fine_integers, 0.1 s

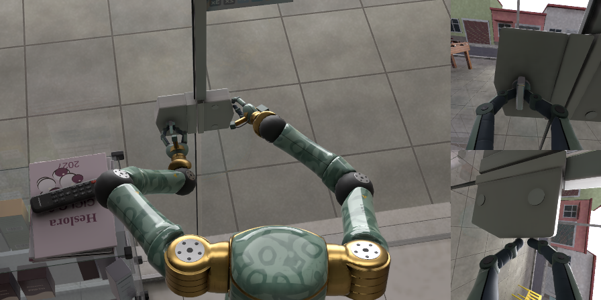R 572 78 1104, 72 53 -45, 36 27 89, 4, tips 0 -8 97, 0 7 97. L 520 234 1068, 98 18 -10, 19 -98 2, 2, tips 0 0 93, 0 -12 96. Camera -553 117 2676, 53 -1 -85, 2 -100 2
57244,7766,110421,10486,20780,12820,365,0,-788,9676,0,667,9681,51990,23372,106751,-22380,-2336,-20355,165,0,37,9331,0,-1217,9586

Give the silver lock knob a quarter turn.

56910,7386,110414,10449,20825,12894,2797,0,-2188,9676,0,2867,9781,51910,23232,106826,-23132,-5468,-21471,0,0,-1966,7616,0,2373,6620
